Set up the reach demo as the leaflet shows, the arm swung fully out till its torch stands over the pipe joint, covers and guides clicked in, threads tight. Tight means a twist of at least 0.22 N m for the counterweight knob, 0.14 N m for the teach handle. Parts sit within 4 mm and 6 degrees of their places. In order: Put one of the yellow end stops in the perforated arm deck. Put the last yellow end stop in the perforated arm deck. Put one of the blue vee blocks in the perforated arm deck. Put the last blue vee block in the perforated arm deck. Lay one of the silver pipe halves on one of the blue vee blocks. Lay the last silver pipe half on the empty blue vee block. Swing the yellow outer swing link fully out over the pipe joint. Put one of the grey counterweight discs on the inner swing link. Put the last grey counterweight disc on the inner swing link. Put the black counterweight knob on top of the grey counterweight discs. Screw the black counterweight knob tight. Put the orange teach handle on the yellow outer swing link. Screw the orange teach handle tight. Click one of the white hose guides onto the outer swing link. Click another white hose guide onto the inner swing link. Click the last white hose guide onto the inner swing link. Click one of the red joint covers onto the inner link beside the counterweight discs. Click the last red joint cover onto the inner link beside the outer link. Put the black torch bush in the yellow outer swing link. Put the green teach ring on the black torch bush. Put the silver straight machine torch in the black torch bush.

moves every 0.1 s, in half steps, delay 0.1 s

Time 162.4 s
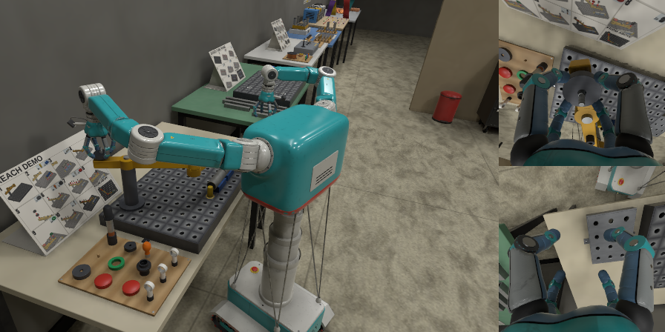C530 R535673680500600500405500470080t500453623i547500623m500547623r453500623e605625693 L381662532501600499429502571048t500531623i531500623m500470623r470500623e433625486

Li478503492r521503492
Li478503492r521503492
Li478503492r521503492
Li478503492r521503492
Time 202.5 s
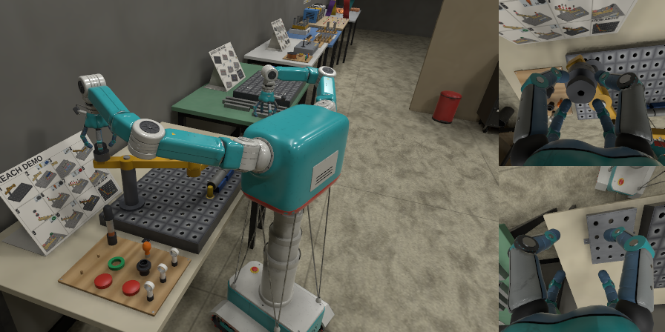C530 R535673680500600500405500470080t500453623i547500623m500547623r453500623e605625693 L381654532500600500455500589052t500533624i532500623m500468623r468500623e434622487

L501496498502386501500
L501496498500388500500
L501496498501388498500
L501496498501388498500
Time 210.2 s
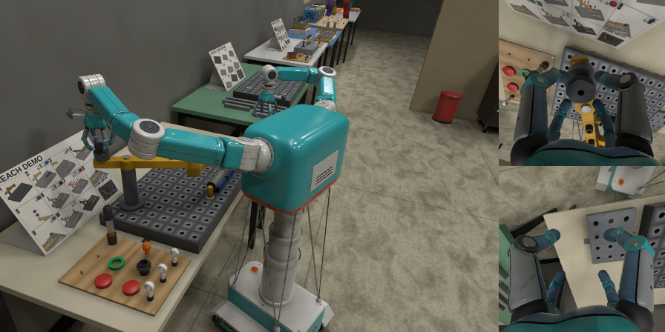C530 R535673680500600500405500470080t500453623i547500623m500547623r453500623e605625693 L381654532500600500423500564051t500532623i532500623m500468623r467500623e434622487

L501498498503388500500
L501496498501386498500
L501496498501386498500
L503496500500388500500
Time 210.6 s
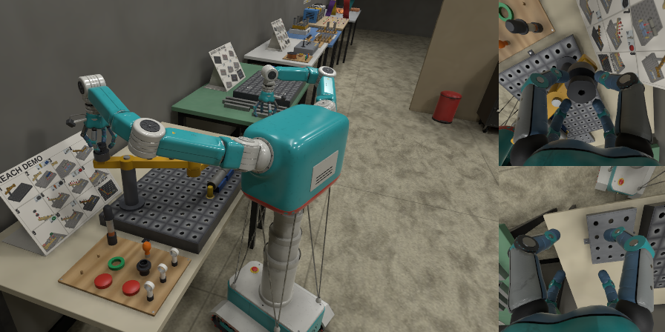C530 R535673680500600500405500470080t500453623i547500623m500547623r453500623e605625693 L381654532500600500401500485051t500532623i532500623m500468623r467500623e434621487

L501496498502388501500
L501496498503388500500
L501496498503388500500e504490498
L503496500501386498500
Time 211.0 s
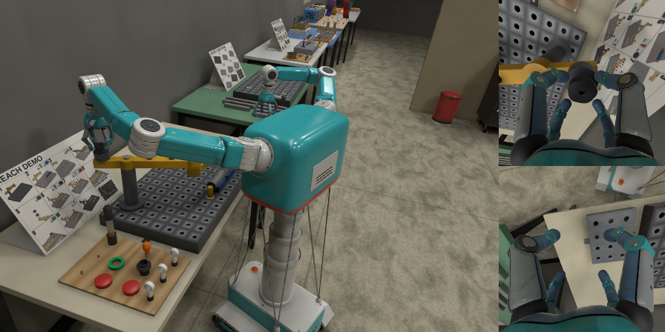C530 R535673680500600500405500470080t500453623i547500623m500547623r453500623e605625693 L381654532499600500444500417051t500532623i532500623m500468623r467500623e434621487

L503494500501386498500
L500496500501388498500
L500496500502396501500
L501496498500434500500
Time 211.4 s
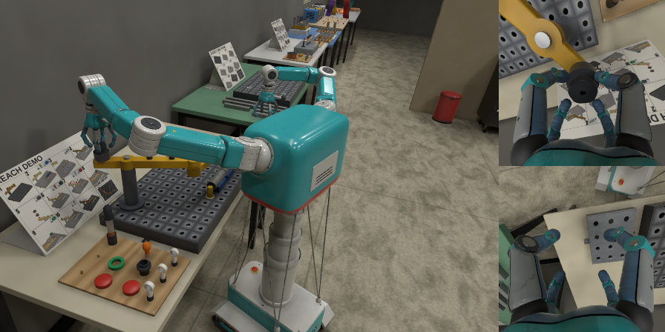C530 R535673680500600500405500470080t500453623i547500623m500547623r453500623e605625693 L381654532500600500524500403051t500532623i532500623m500468623r467500623e434619487

L502496497500474500500
hold
hold
hold
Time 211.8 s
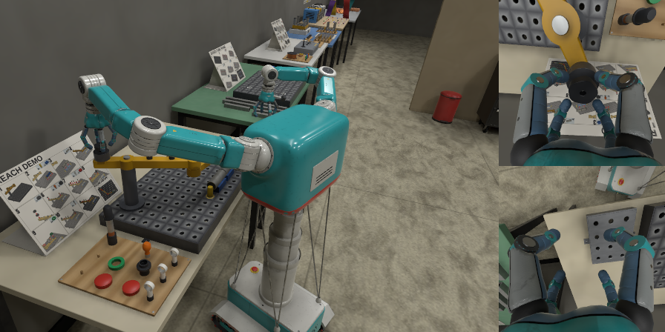C530 R535673680500600500405500470080t500453623i547500623m500547623r453500623e605625693 L381654532500600500552500414051t500532623i532500623m500468623r467500623e434619487

hold
L501498498
hold
L501498498
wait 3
Lt500494500i495500500m500506500r504500500
hold
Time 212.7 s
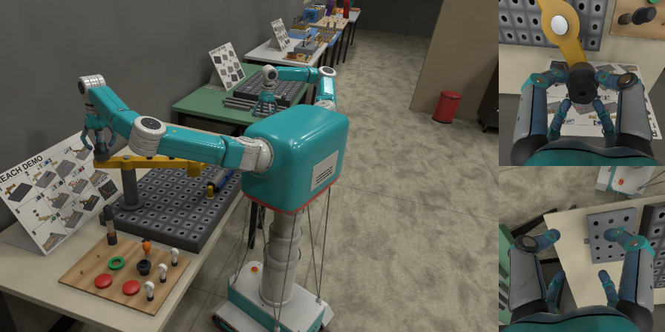C530 R535673680500600500405500470080t500453623i547500623m500547623r453500623e605625693 L381654532500600500552500414051t500532623i532500623m500468623r467500623e435620487

Lt500494500m500506500r504500500
Lt500494500i495500500m500506500r504500500
Lt500499499i495500500m500506499r504500500
Lt500500499i495500500m500501499r504500500
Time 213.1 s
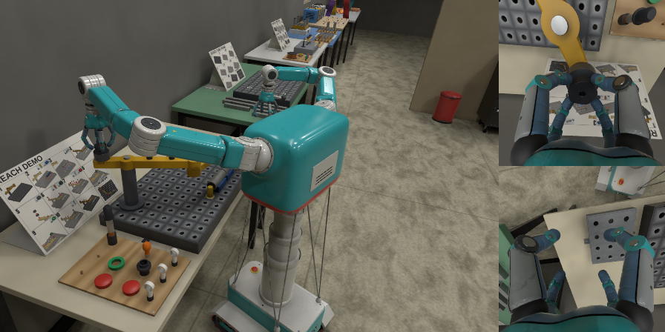C530 R535673680500600500405500470080t500453623i547500623m500547623r453500623e605625693 L381654532500600500552500414039t500526624i526500623m500474624r472500623e435620487

L500496500500526500500t500495498i497500499m500505498r502500499
L501496498500570500500t500489497i490500496m500512496r510500497
L501496498500600500500t500484494i483500492m500519492r517500493
L500496500499610502500t500483494i481500491m500522491r519500492
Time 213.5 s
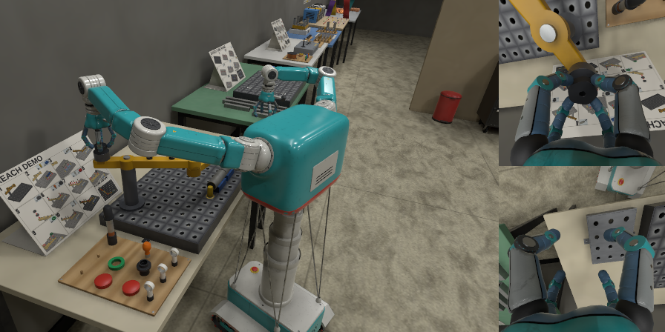C530 R535673680500600500405500470080t500453623i547500623m500547623r453500623e605625693 L381654532500600500521500402037t500525623i525500623m500475623r473500623e434620487

L500496500499614502500
L502496501499614502500t500484494m500521491
L502496501499612502500
L502496501499612502500
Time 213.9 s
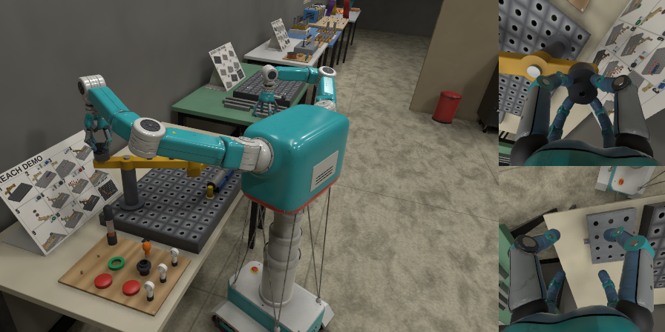C530 R535673680500600500405500470080t500453623i547500623m500547623r453500623e605625693 L381654532500600500442500419036t500525624i524500622m500476623r474500622e434621487

L500496503499614502500
L500496503499614502500
L500494503499614502500e502494501
L500494503497614500500
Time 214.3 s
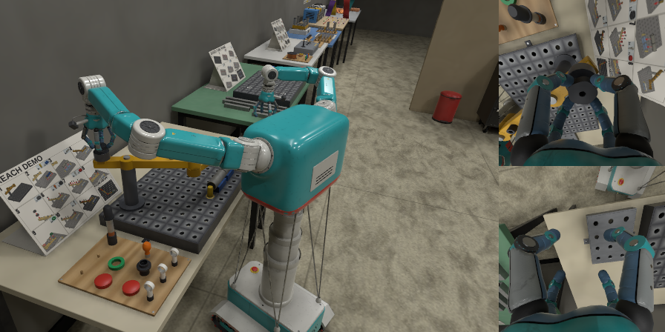C530 R535673680500600500405500470080t500453623i547500623m500547623r453500623e605625693 L381655531499600500401499488036t500525624i524500622m500476623r474500622e434622487

L500494503500612500500
L503494502500612500500
L503494502499614502500
L503494502499614502500
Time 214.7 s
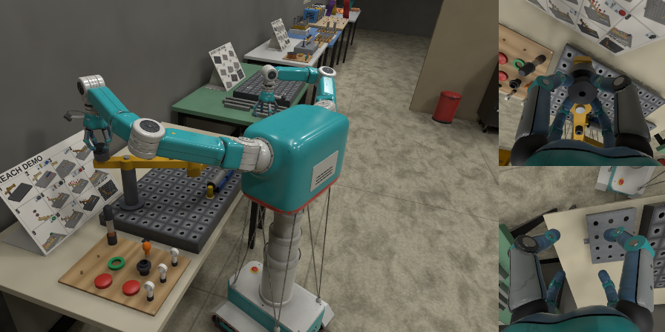C530 R535673680500600500405500470080t500453623i547500623m500547623r453500623e605625693 L380655531500600500424500565036t500525624i524500623m500476623r474500622e434621487

L503494502499614502500
L503494502499614502500
L503494502499612502500
L503494502500612500500
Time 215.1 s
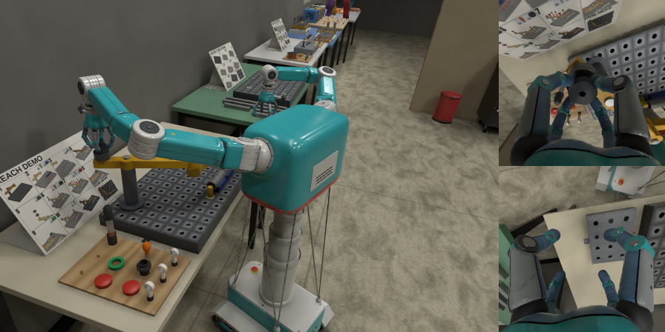C530 R535673680500600500405500470080t500453623i547500623m500547623r453500623e605625693 L380655532499600500498500600036t500525624i524500623m500475623r474500622e434622487

L504494501500614500500
L504494501499614502500
L504494501499614502500
L504494501499614502500
